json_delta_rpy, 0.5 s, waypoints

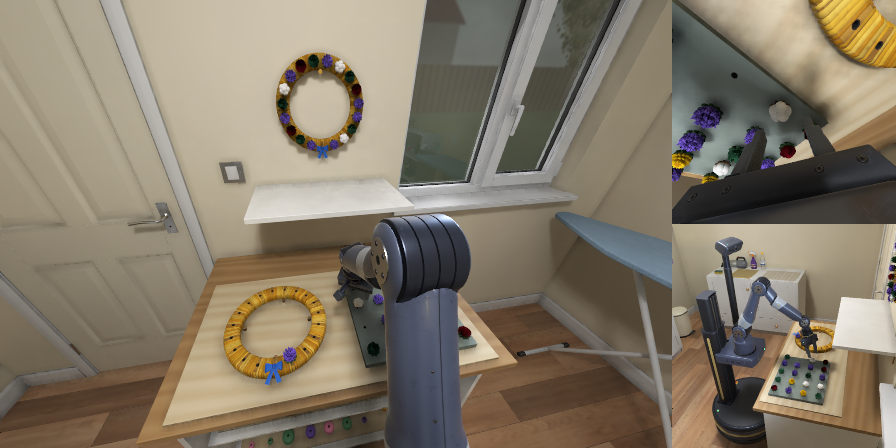R 558 -34 98, 28 -18 -94, 53 85 0, 54. Base. Head -10 30. Camera 30 137 691, 85 -15 -50, -17 -98 0

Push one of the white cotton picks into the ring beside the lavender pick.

{"arm": {"position": {"x": 1.7, "y": -2.0, "z": -10.6}, "rotation": {"roll": -0.2, "pitch": -0.3, "yaw": 0.3}}, "base": {"forward": 0.0, "left": 0.2, "turn_left": 0.0}}
